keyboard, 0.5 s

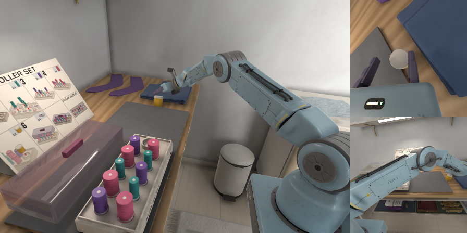R -33 445 1048, -68 63 37, 59 18 79, 67. Base. Camera 523, 4 50 87, 100 -7 0

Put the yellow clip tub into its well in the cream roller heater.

> a3 f31 s8 e3
